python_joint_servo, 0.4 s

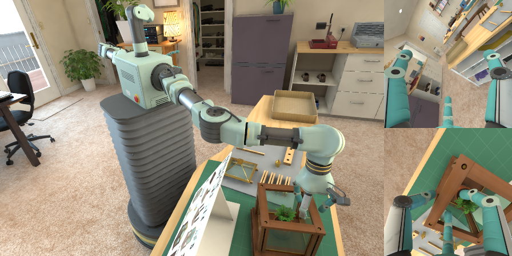R joints 103 109 -99 54 -131 106 -37, 89 -829 172, -1 -6 -100, -63 78 -4, 54, tips 0 -35 146, 30 17 146, -29 18 146. L joints 44 99 -64 117 3 41 123, 419 325 334, 57 -81 -13, -79 -50 -36, 142, tips 0 82 147, 71 -41 147, -71 -41 147. Torso joints 332. Base. Camera -418 -973 740, 49 69 -52, 79 -61 -7
right.servo_j([1.790, 1.902, -1.732, 0.948, -2.281, 1.847, -0.640])
right.gripper.move(0.054)
right.move_thumb(0.000, -0.035, 0.146)
right.move_index(0.030, 0.017, 0.146)
right.move_middle(-0.029, 0.018, 0.146)
left.servo_j([0.764, 1.721, -1.120, 2.048, 0.048, 0.715, 2.142])
left.gripper.move(0.142)
left.move_thumb(0.000, 0.082, 0.147)
left.move_index(0.071, -0.041, 0.147)
left.move_middle(-0.071, -0.041, 0.147)
torso.move(0.332)
base.move(0.000, 0.000, 0.000)

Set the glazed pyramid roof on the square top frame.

right.servo_j([1.681, 1.958, -1.561, 1.161, -2.355, 1.921, -0.594])
right.move_index(0.030, 0.018, 0.146)
right.move_middle(-0.030, 0.017, 0.147)
left.servo_j([0.764, 1.721, -1.121, 2.047, 0.048, 0.715, 2.141])
